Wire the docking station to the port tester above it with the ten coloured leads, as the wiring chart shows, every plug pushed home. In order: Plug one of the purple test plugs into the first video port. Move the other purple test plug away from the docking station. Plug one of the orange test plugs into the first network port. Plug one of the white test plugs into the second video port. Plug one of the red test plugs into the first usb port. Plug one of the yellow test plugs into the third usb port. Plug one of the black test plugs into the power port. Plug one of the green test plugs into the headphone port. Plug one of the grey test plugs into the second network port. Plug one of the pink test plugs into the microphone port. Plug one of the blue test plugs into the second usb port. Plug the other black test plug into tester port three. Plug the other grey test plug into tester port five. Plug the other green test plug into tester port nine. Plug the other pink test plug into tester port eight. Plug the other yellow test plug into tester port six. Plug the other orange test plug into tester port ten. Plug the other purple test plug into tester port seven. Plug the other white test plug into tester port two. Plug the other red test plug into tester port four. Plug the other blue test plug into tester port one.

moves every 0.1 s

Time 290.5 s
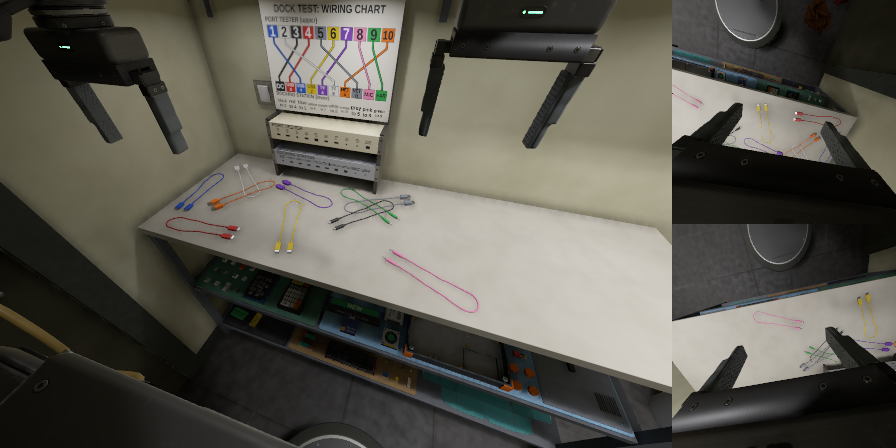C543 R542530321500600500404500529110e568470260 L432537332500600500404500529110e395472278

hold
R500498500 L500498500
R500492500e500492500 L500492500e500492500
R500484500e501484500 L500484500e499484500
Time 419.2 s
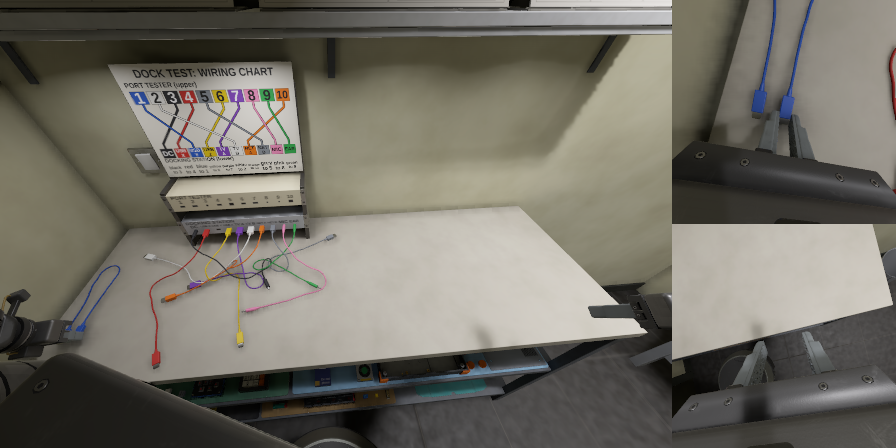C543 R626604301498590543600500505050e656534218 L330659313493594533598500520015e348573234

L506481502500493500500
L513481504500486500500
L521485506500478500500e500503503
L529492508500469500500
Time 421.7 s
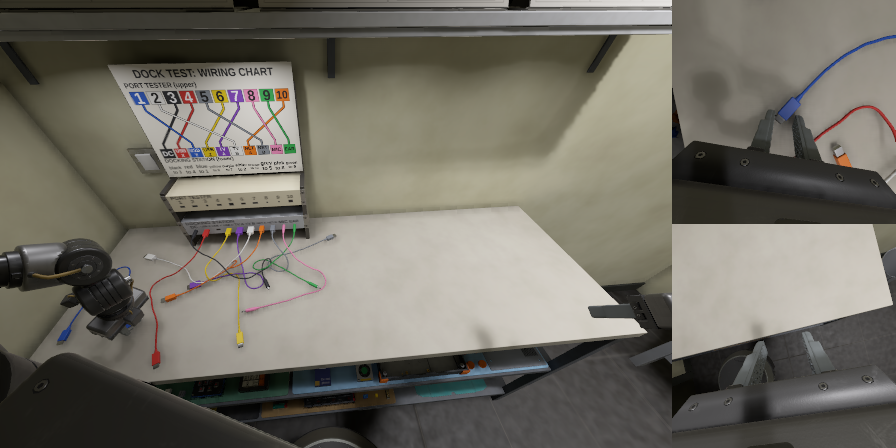C543 R626604301498590543600500505050e656534218 L361661321466594508523500597026e349557283

hold
L500497500
L500494500500500500515
L500488500
L500483499500500500528
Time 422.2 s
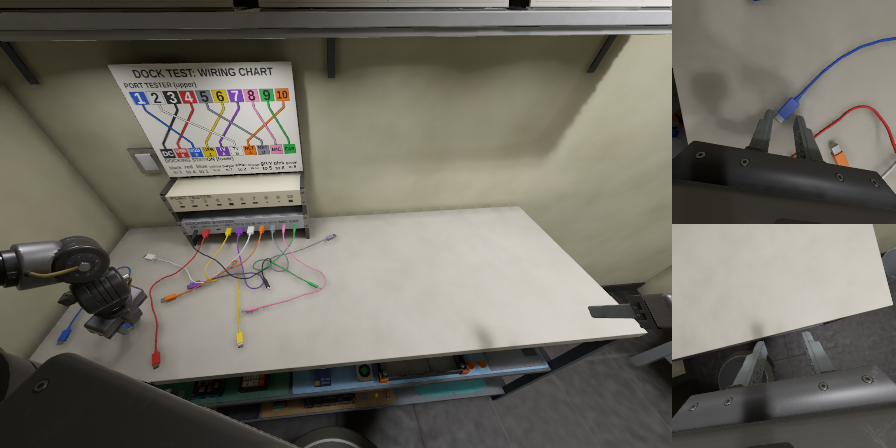C543 R626604301498590543600500505050e656534218 L361658321466594508523500597035e348557281

L500480500
L500482500500500500505
L500487500
L500493500
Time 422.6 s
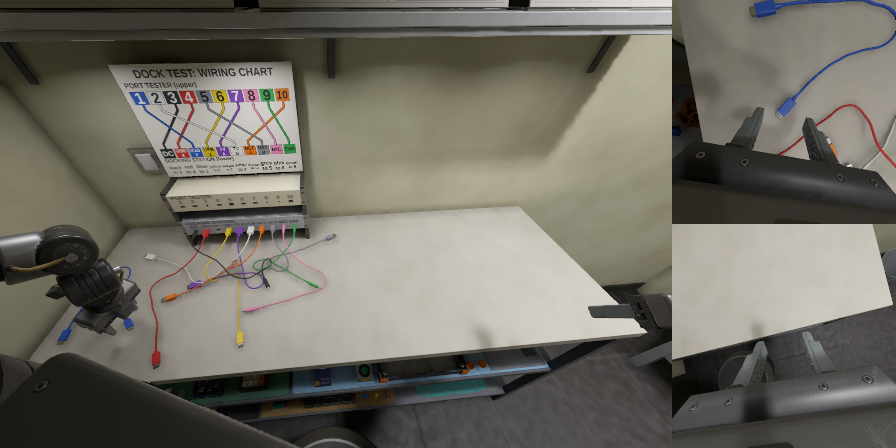C543 R626604301498590543600500505050e656534218 L361651321467594508523500597055e347557278

hold
hold
L500498500500504500500
L499496501500510501500
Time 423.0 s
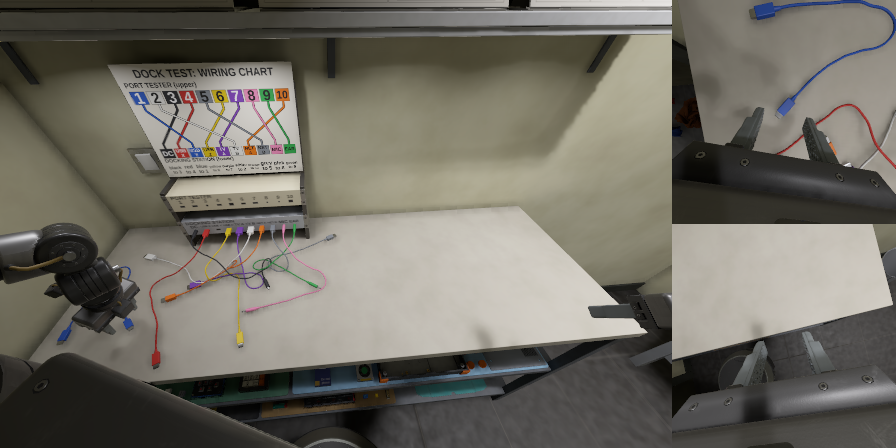C543 R626604301498590543600500505050e656534218 L361650321467594509525500597055e347557277

L499492502501519501500e497495483
L499489502501527502500
L498487502501534502500
L498487504502539502497
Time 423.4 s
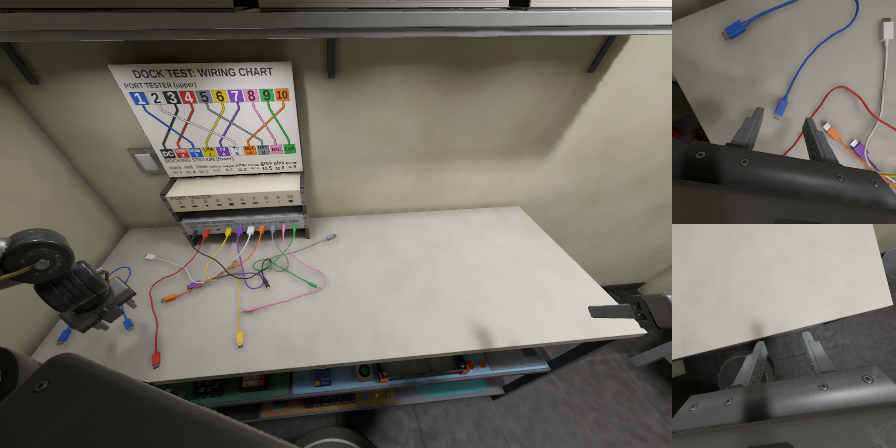C543 R626604301498590543600500505050e656534218 L360646322470593521558500582055e345555266

L499489504503541502500e497504445
L499493503503541501500e500507446
L500496503503542501500e501507450
L500497502504542501500e504506457
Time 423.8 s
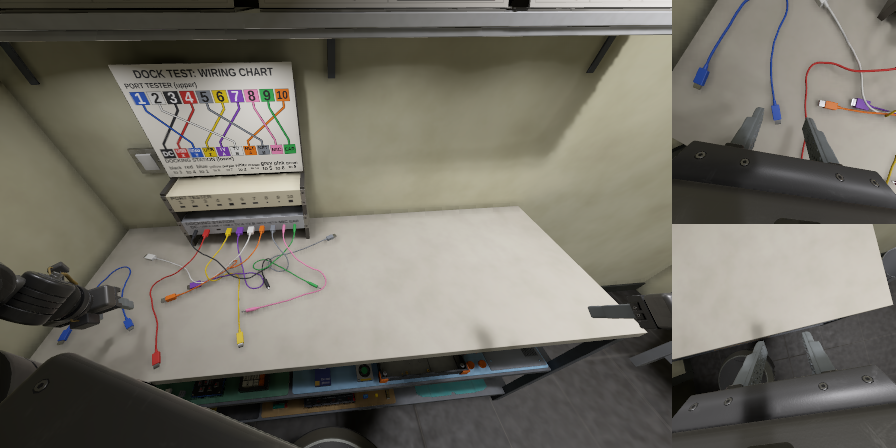C543 R626604301498590543600500505050e656534219 L360643323485592537594500535055e344557246

L500498502504542500500
L500499502503542499500e503503480
L500500501503541499500
L500500501503541499500
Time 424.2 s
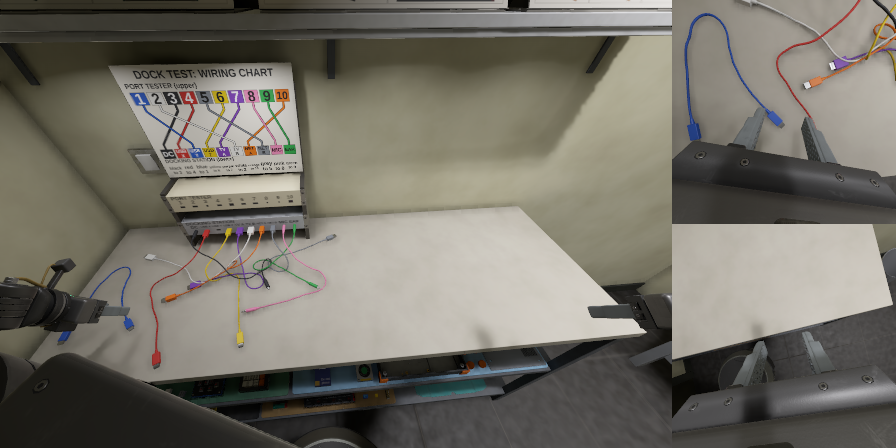C543 R626604301498590544600500505050e656534219 L360643324511590543597500476052e345558237

L499500500503542499500e498495512
L499500500503542498500
L499501499502541498500
L499502499502541498500
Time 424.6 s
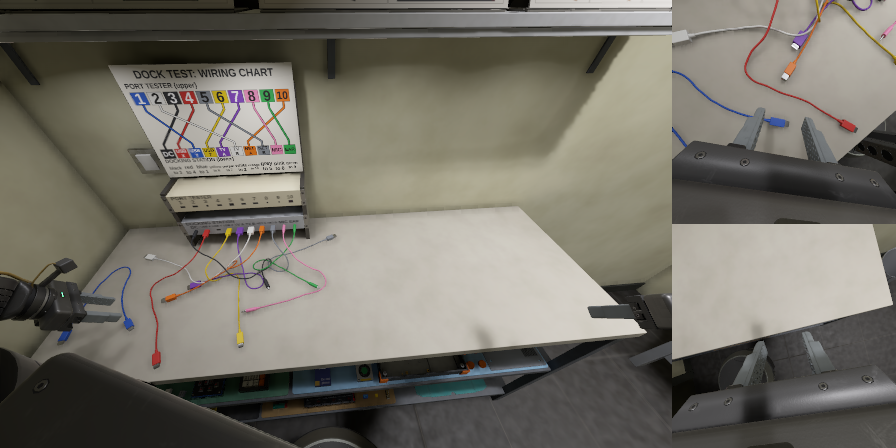C543 R626604301498590543600500505050e656534219 L359643324536588532567500425052e344554246

L499502499502542497500
L499502499501540497500
L499501499500528498500
L500501499500515499500
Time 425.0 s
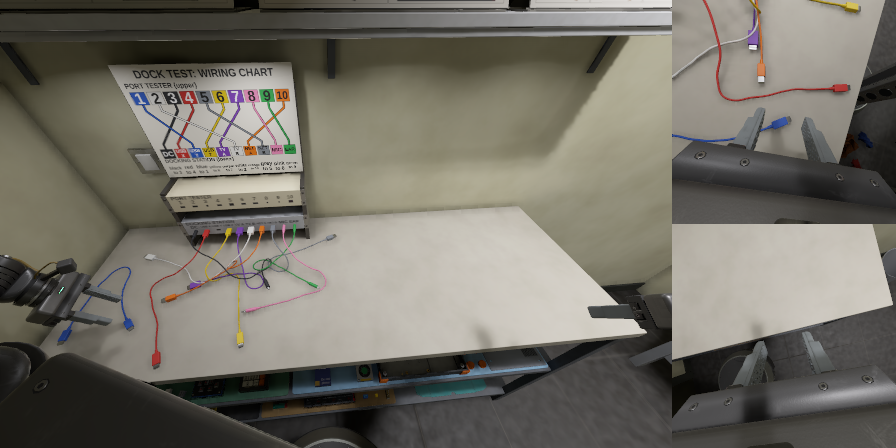C543 R626604301498590543600500505050e656534218 L359644323551585510520500402052e344550264

L499500499500508500500
L499500498500507500500e502493513
L499500499500507500500e503487515
L499501500500507500500e505486517
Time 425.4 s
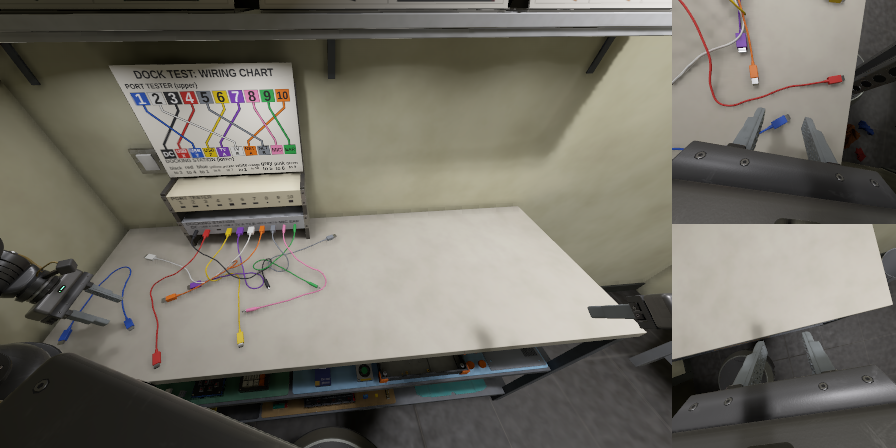C543 R626604301498590544600500505050e656534219 L358644323552585505509500400052e346548271

L499501501500507500500
L499501500500506500500
L500501499500506499500
L500500498500507499500
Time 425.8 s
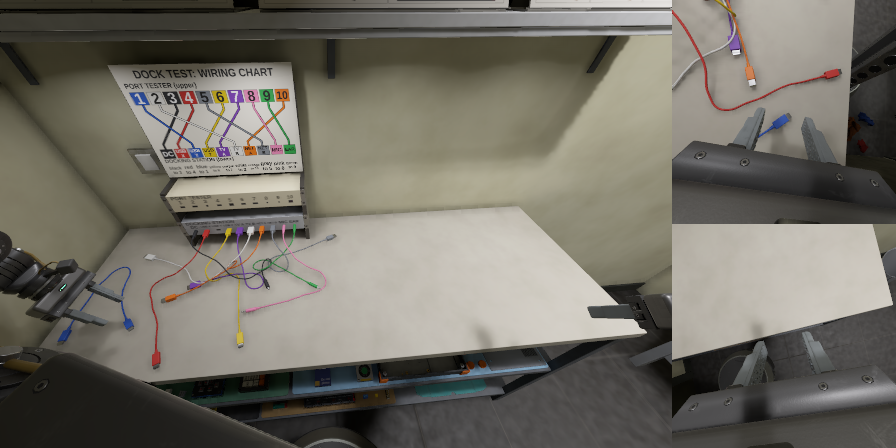C543 R626604301498590543600500505050e656534218 L358644323553585500499500400052e347543277

L500501498500507500500
L499502499500508500500
L499504500499509499500
L499506499499510499500
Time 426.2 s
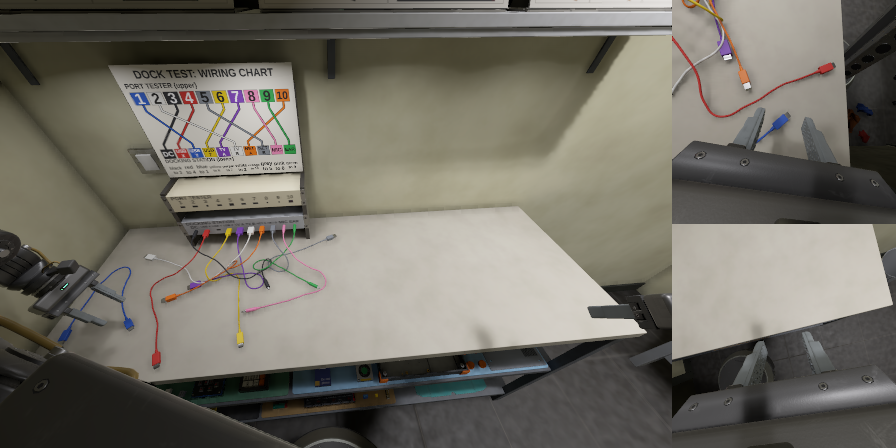C543 R626604301498590543600500505050e656534219 L358645323553584493487500401052e350539285

L499507499500510500500
L499507499500509500500
L499509499500507500500
L499511499500505500500
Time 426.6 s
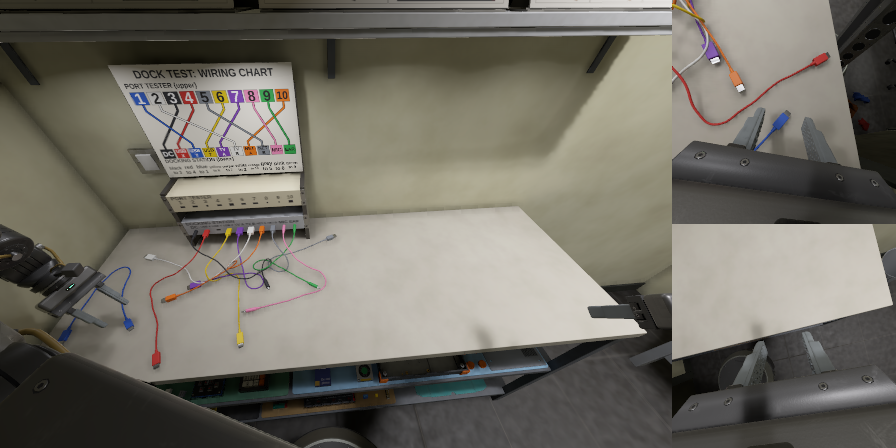C543 R626604301498590543600500505050e656534218 L358648323552584486475500403052e354539294

L499509499500503500500
L499505499e503501506
L500501500500500500500
hold
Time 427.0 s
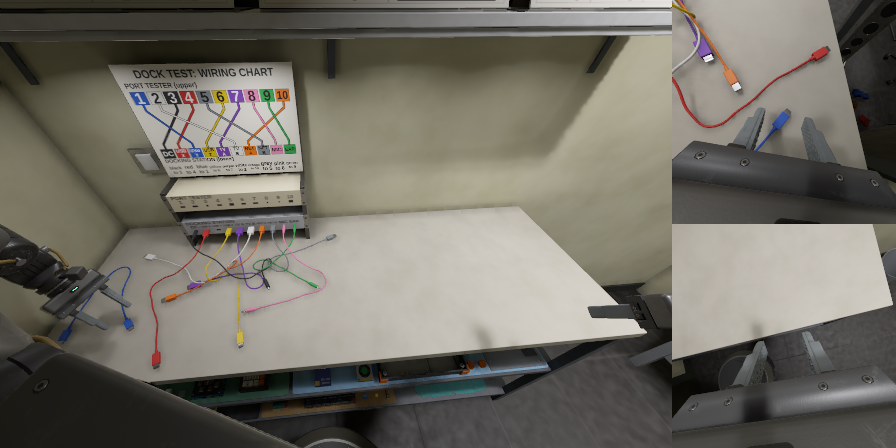C543 R626604301498590543600500505050e656534218 L358650323552584485472500404052e355540296

hold
hold
hold
L500505499500500500485
L500509499
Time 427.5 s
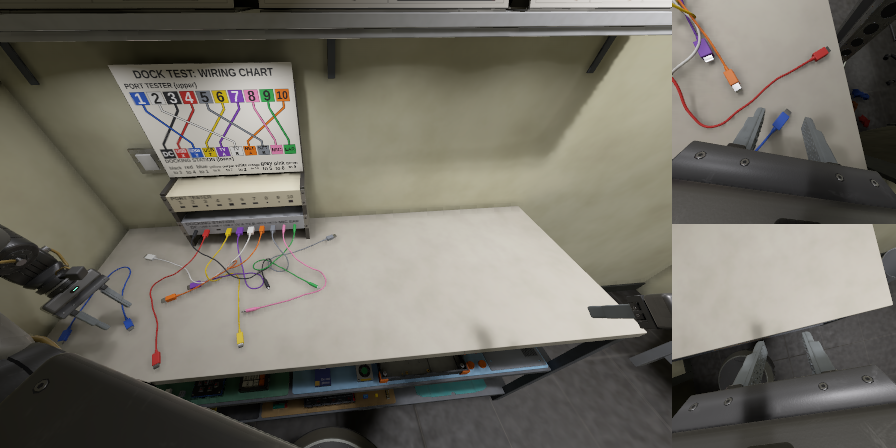C543 R626604301498590543600500505050e656534218 L358651323552584485472500404052e355541296

L500515500500501500500e502513507
L500519501e504514510
L500519500500501500500
L500515500
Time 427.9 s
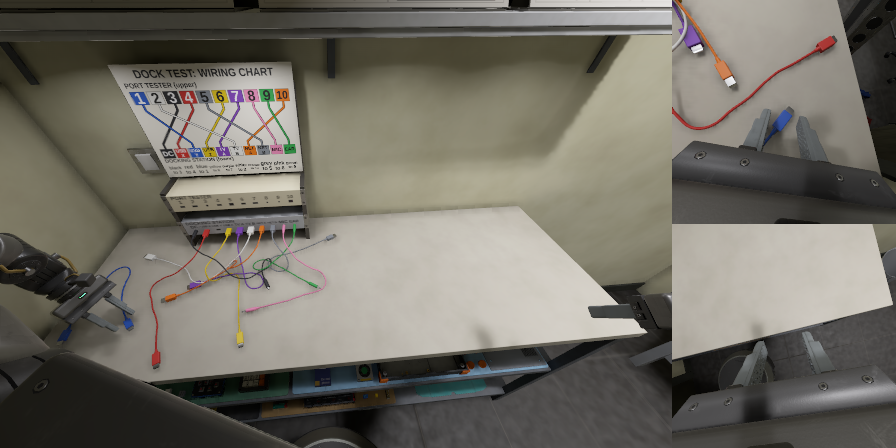C543 R626604301498590543600500505050e656534218 L358658322552584484471500404037e356546299

L500510500
L500506500
hold
hold
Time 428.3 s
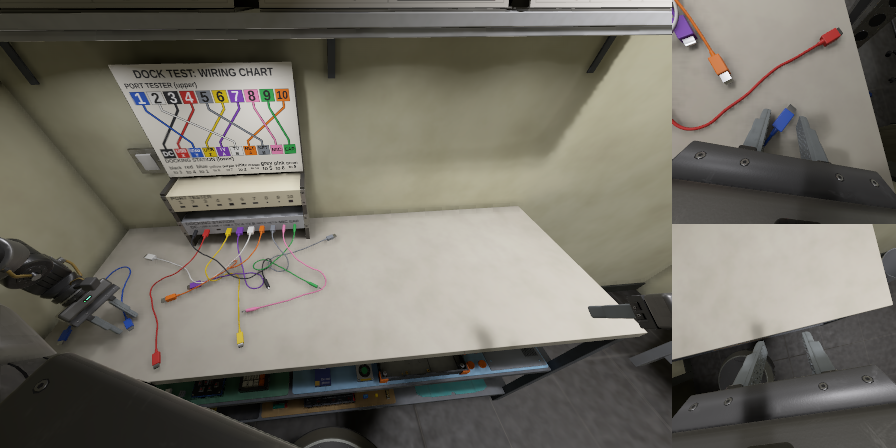C543 R626604301498590543600500505050e656534218 L358661322552584484471500404037e357549300

hold
L500500500500500500463
hold
hold
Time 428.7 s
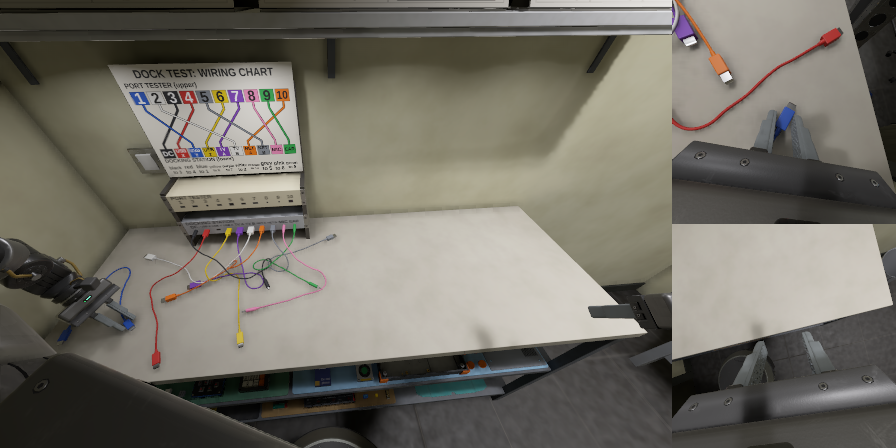C543 R626604301498590543600500505050e656534218 L358661323552584484471500404016e357549300

hold
hold
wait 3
L500495500
L500490499
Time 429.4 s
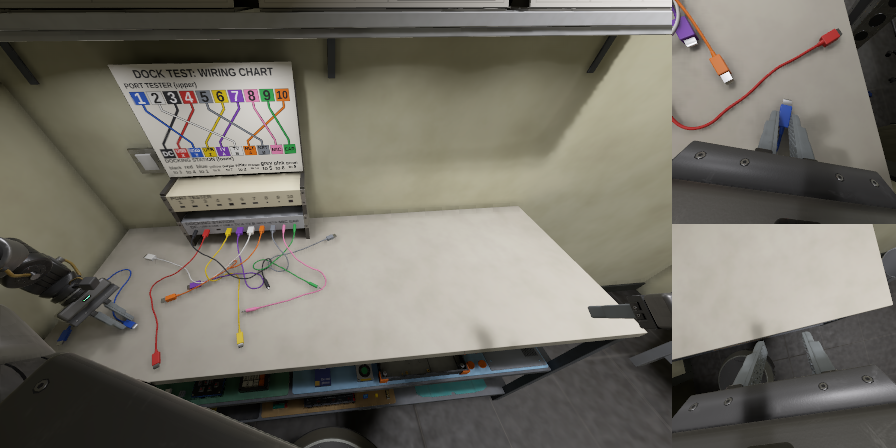C543 R626604301498590543600500505050e656534218 L358660322552584484471500404015e357549300

L500481500e502482501
L501474500500499500500e503474500
L504468504500496500500e500471493
L508467508500492500500e498471488
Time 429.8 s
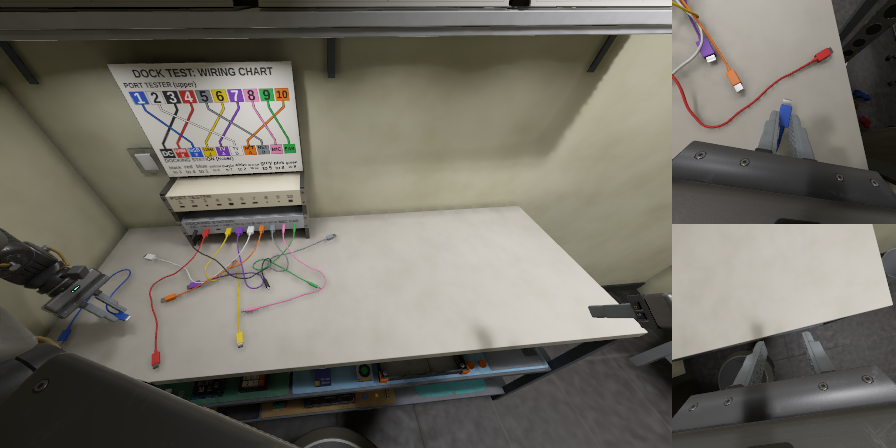C543 R626604301498590543600500505050e656534218 L358649324552584487475500403015e357539298

L514470515500484499500e496474482
L520475523500475499500
L527479531500467499500
L531481537500462500500
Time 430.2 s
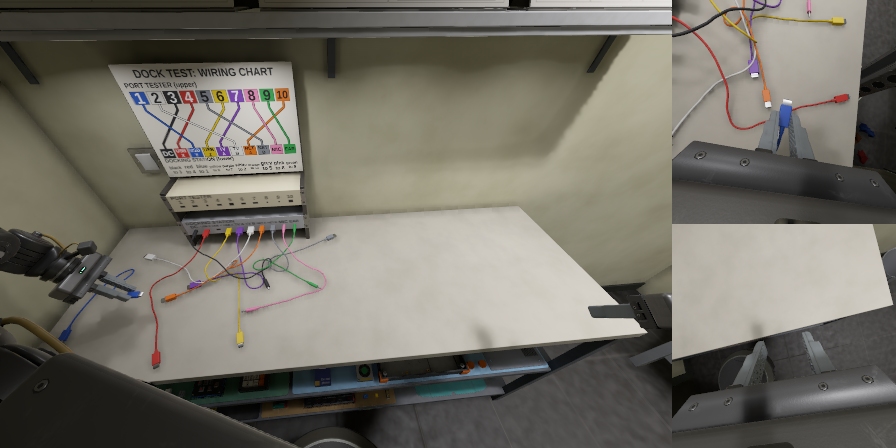C543 R626604301498590543600500505050e656534218 L368639334554584507513500401015e355529290

L533483539500460500500
L532484539500459500500
L532488539500459500500
L531493538501459500500
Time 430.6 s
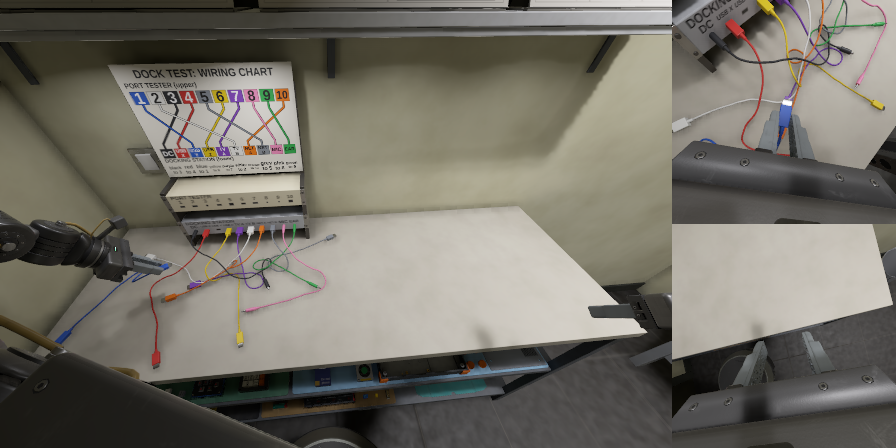C543 R626604301498590543600500505050e656534219 L381633350541584535566500425015e352526283

L531498536501459500500
L530501535500459500500
L526504531500465500500
L521506527500471500500
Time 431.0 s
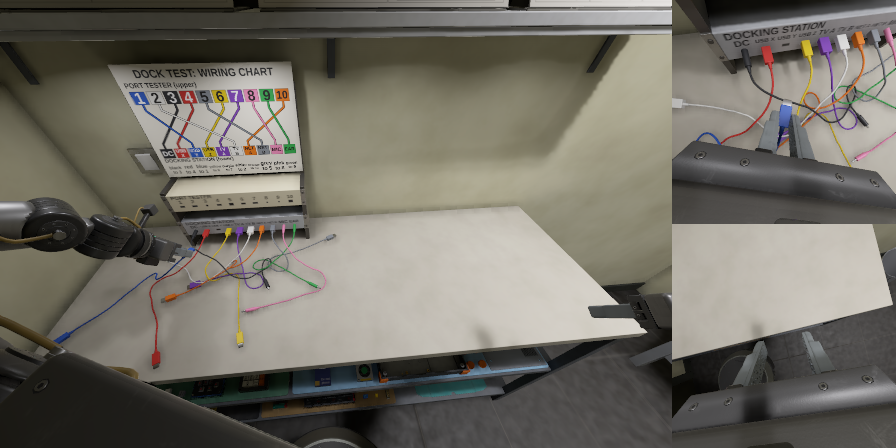C543 R626604301498590543600500505050e656534218 L393634364517584552595500469015e351537285

L518507525500473500500
L515509528500474500500e512600518
L514512533500476501500e526591531
L512513535500484501500
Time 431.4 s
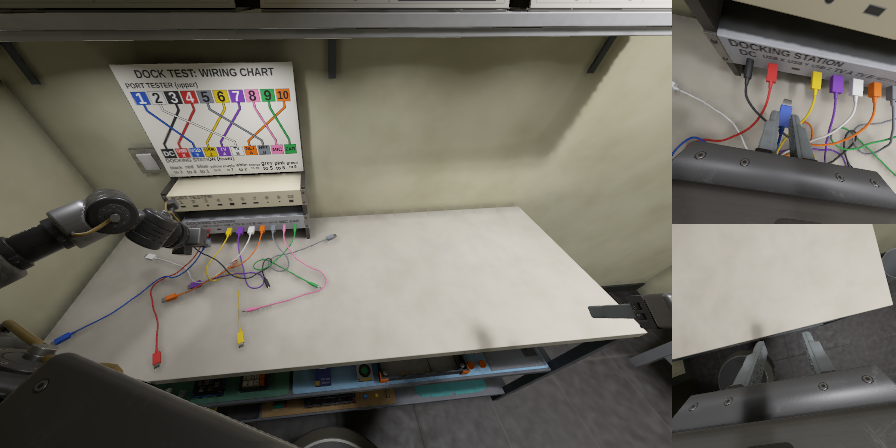C543 R626604301498590544600500505050e656534219 L400638376499584555600499503015e356573293

L508513531500492501500
L502512522
L499508515500499501500
L498504508
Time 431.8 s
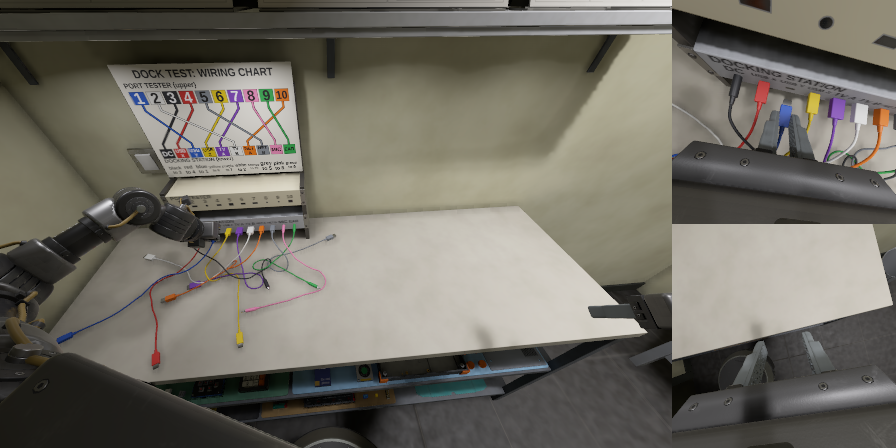C543 R626604301498590543600500505050e656534218 L400642385495584554600500508015e363584300

L499502504
hold
hold
hold
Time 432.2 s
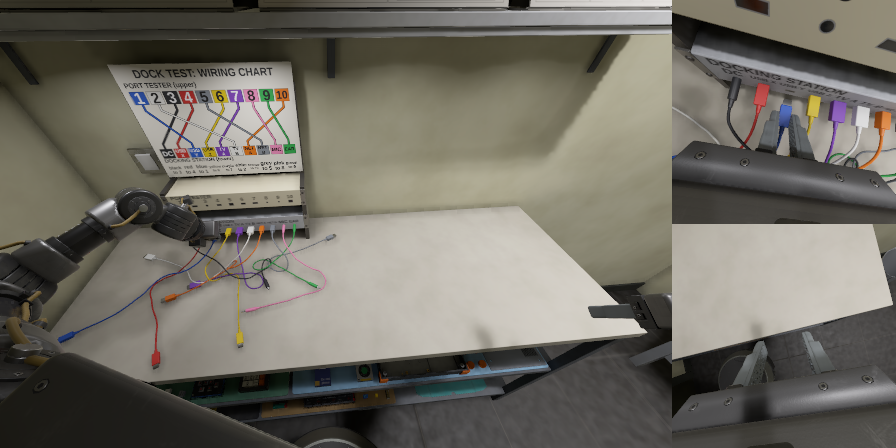C543 R626604301498590543600500505050e656534218 L400642386495584554600500508015e363584301

hold
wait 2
L500500503
L500499506
L500499509500500499500
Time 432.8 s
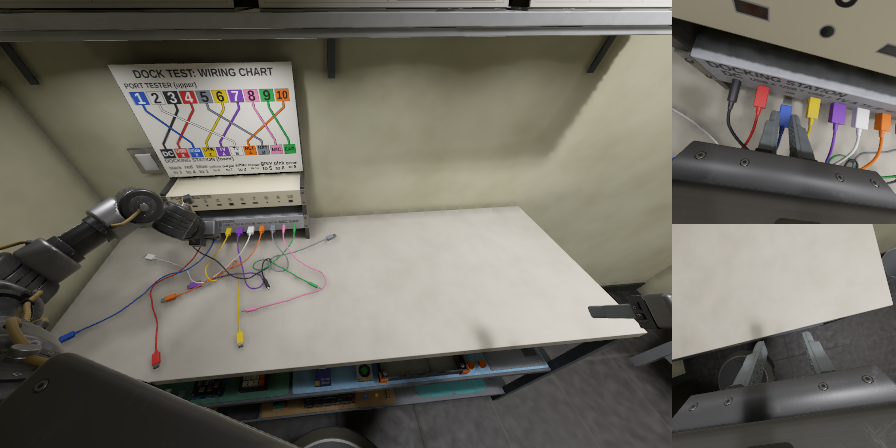C543 R626604301498590543600500505050e656534218 L400642387495584554600500508015e364585302

L500500512501500499500
L499500512
L499500511502500500500
L499500511
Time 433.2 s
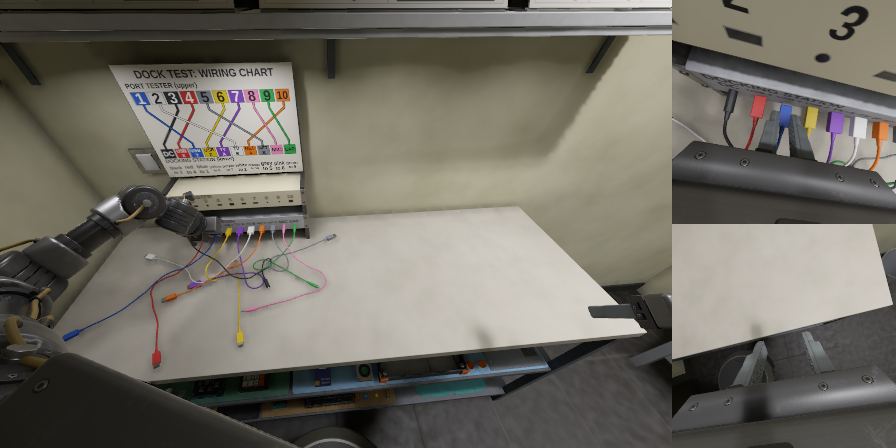C543 R626604302498590544600500505050e656534219 L400642391496584555600499508015e365586304

L499500511
hold
hold
hold
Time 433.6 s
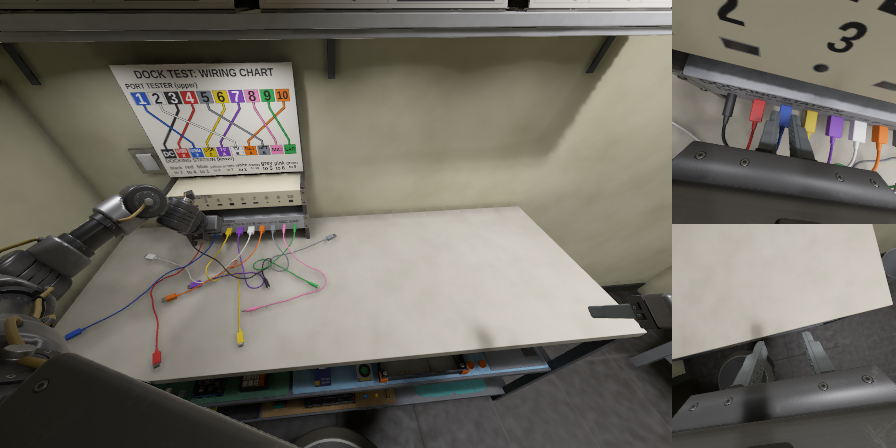C543 R626604302498590544600500505050e656534219 L400642392496584555600499508015e366586305

L499500504
L499500502501500500500
L500500500500500500500
L500500498
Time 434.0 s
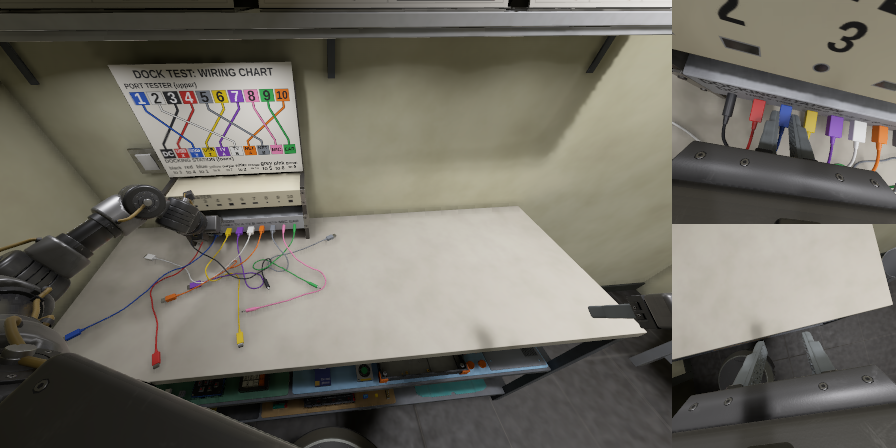C543 R626604301498590543600500505050e656534218 L400642391496584555600499508015e366586304

hold
L501500498499500500500
L501500498499500500500
hold
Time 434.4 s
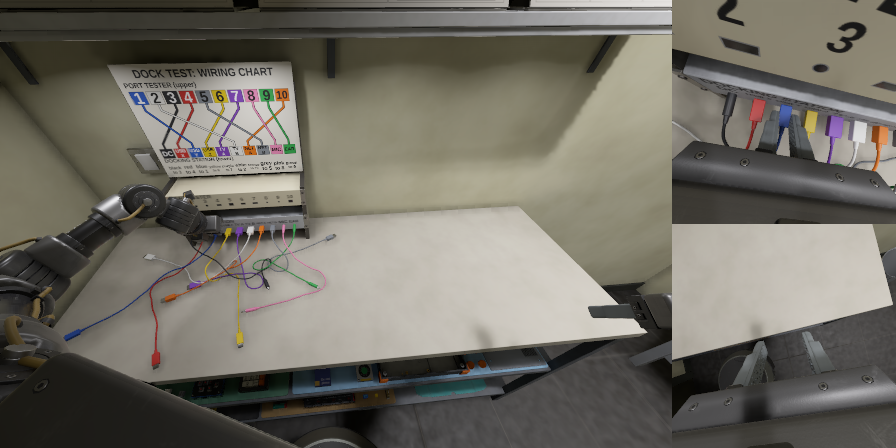C543 R626604301498590543600500505050e656534218 L400642391496584555600500509015e366586304

hold
L500500499499500500510
L500500500500500500509
hold
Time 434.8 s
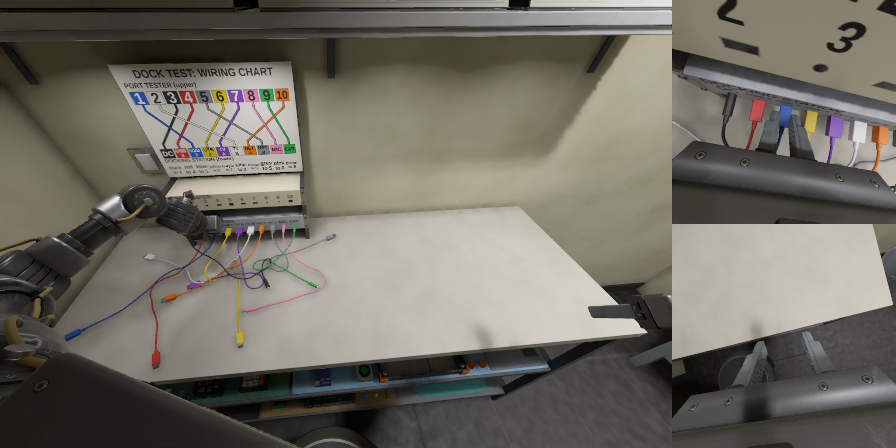C543 R626604301498590543600500505050e656534218 L400642391496584555600500509016e366586304

hold
L500497498
L501495495
L501490489
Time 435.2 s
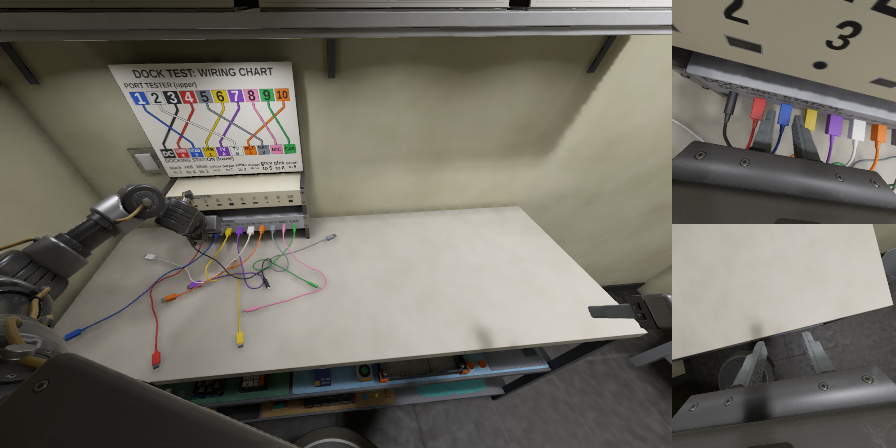C543 R626604301498590543600500505050e656534218 L400641390496584555600499508024e365585303

L501486483
L502480476
L503478470499499500500e486474493
L505479466497496499500e490471498
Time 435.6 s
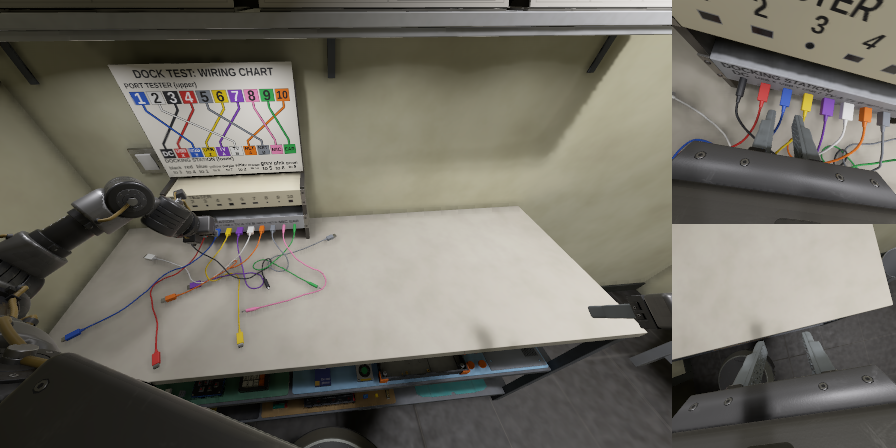C543 R626604301498590543600500505050e656534218 L401634381495583555600500509024e361578300

L507482466494493499500e496475506
L506489475493491499500e502476513
L505496485493491499500e504474516
L504499489493490498500e505473516
